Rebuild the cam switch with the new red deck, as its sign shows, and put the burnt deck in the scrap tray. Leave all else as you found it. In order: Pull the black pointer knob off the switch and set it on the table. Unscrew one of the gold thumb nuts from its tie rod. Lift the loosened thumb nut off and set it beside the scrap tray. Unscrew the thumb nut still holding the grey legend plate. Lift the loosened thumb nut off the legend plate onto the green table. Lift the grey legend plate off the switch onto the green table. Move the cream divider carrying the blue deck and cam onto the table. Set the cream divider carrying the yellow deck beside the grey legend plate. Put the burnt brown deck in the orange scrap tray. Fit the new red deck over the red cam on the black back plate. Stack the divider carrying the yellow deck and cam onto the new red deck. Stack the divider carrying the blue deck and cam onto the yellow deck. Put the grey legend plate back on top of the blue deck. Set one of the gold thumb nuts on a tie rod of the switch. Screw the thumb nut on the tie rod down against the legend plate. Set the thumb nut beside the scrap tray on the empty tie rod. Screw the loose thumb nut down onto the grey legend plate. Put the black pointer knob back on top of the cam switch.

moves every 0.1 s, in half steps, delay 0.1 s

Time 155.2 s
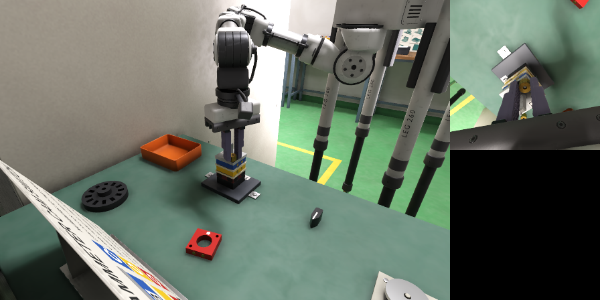C529 R505574382500600500412500453017e511508472

hold
R500500500500492500500
R500498500500450500500
R500498500500404500500
R500496500500382498500
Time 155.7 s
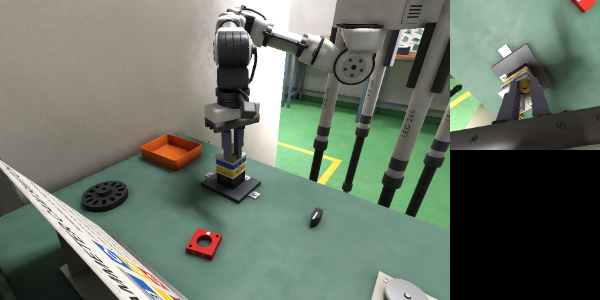C529 R505574382500600500426500433017e510510472

R500496500500380498500
R500494500500378500500
R500494500500378500500e493530502
R500494500498378500500
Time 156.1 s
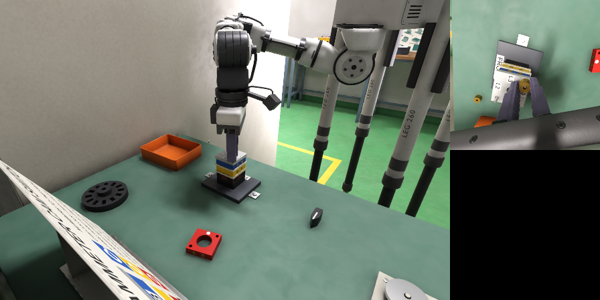C529 R505574382500600500506500400017e509516472

R500494500499378498500
R500494500499378498500
R500494500498378500500
R500494500498378500500
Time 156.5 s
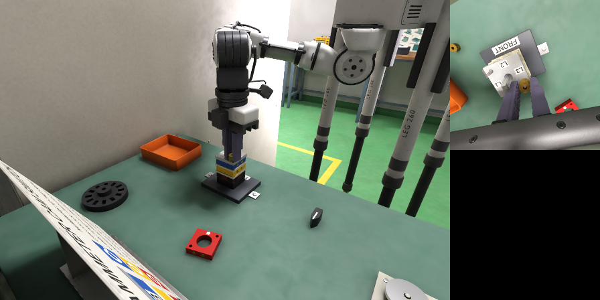C529 R505574382500600500581500442017e508521472

R500494500498378500500
R500494500498378500500
R500494500498376500500e497520495
R500494500500376500500
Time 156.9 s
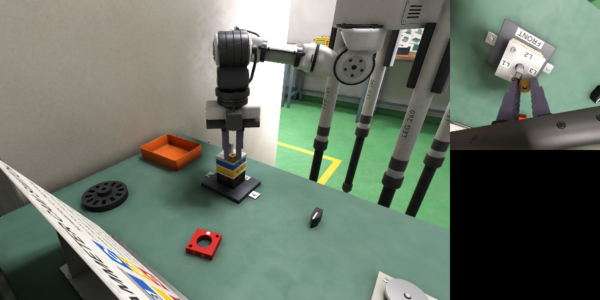C529 R505574382500600500599500516017e507524472

R500494500500378498500
R500494500500378498500
R500494500499378498500
R500494500499378498500
